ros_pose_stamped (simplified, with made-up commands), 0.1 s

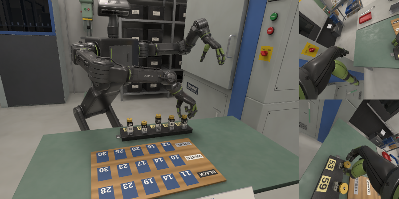R 538 60 93, 0 -1 -100, 65 76 -1, 31, tips 15 24 125, 24 70 125, 6 70 125, -10 40 66, -22 39 59. L 501 330 336, 0 -1 -100, -100 0 0, 96, tips 15 12 123, 21 -106 124, 4 -106 125, -13 -107 122, -28 -104 102. Base. Camera 994 -674 480, -65 68 -34, 71 70 3
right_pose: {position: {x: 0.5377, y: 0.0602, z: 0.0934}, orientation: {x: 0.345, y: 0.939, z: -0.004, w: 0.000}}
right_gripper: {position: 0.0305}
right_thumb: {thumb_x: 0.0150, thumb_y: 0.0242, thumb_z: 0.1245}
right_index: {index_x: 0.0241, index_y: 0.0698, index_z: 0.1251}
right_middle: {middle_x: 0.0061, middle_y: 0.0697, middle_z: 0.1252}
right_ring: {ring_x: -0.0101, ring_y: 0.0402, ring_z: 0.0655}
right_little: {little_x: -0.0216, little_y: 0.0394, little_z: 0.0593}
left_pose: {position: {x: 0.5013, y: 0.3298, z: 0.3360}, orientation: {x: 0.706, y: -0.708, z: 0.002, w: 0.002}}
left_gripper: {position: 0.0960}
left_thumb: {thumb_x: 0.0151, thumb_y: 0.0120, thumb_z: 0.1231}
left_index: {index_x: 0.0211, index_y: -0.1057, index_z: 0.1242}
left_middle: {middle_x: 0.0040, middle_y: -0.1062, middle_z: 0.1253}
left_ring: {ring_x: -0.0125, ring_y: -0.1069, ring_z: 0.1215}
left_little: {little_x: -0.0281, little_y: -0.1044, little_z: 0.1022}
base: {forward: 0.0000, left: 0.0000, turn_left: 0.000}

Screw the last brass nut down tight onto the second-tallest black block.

right_pose: {position: {x: 0.5384, y: 0.0603, z: 0.0933}, orientation: {x: 0.201, y: 0.980, z: -0.003, w: -0.001}}
right_gripper: {position: 0.0233}
right_thumb: {thumb_x: 0.0148, thumb_y: 0.0291, thumb_z: 0.1245}
right_index: {index_x: 0.0241, index_y: 0.0659, index_z: 0.1251}
right_middle: {middle_x: 0.0061, middle_y: 0.0648, middle_z: 0.1251}
right_ring: {ring_x: -0.0102, ring_y: 0.0400, ring_z: 0.0652}
right_little: {little_x: -0.0214, little_y: 0.0394, little_z: 0.0589}
left_pose: {position: {x: 0.5013, y: 0.3298, z: 0.3358}, orientation: {x: 0.706, y: -0.708, z: 0.001, w: 0.001}}
base: {forward: 0.0001, left: 0.0000, turn_left: 0.000}
